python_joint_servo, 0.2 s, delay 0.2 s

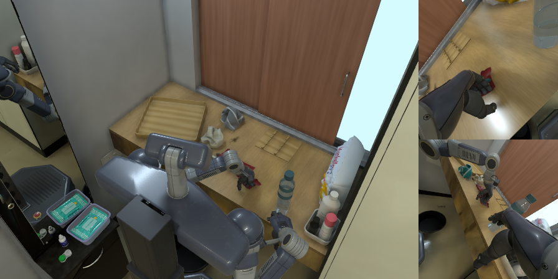R joints -50 -25 93 136 77 -100 -41, 293 -231 932, 15 15 -98, 71 67 21, 96, tips 15 -12 123, 21 105 125, 4 106 125, -13 107 122, -28 104 102. L joints 12 35 -50 90 16 -89 27, 489 28 817, -20 5 -98, -95 24 20, 30, tips 15 -24 124, 21 -69 126, 4 -69 125, -13 -70 122, -27 -72 109. Torso joints 551. Base. Camera -453 -498 2235, 55 43 -72, 60 -80 -1
right.servo_j([-0.879, -0.429, 1.618, 2.377, 1.340, -1.744, -0.723])
right.gripper.move(0.096)
right.move_thumb(0.015, -0.012, 0.123)
right.move_index(0.021, 0.105, 0.125)
right.move_middle(0.004, 0.106, 0.125)
right.move_ring(-0.013, 0.107, 0.122)
right.move_little(-0.028, 0.104, 0.102)
left.servo_j([0.203, 0.610, -0.877, 1.569, 0.280, -1.553, 0.480])
left.gripper.move(0.030)
left.move_thumb(0.015, -0.024, 0.124)
left.move_index(0.021, -0.069, 0.126)
left.move_middle(0.004, -0.069, 0.125)
left.move_ring(-0.013, -0.070, 0.122)
left.move_little(-0.027, -0.072, 0.109)
torso.move(0.551)
base.move(0.000, 0.000, 0.000)

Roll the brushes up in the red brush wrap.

right.servo_j([-0.880, -0.429, 1.619, 2.376, 1.340, -1.744, -0.723])
right.move_index(0.021, 0.106, 0.124)
right.move_ring(-0.013, 0.106, 0.122)
right.move_little(-0.028, 0.105, 0.102)
left.servo_j([0.158, 0.623, -0.877, 1.549, 0.274, -1.551, 0.517])
left.move_thumb(0.015, -0.025, 0.124)
left.move_little(-0.027, -0.073, 0.109)
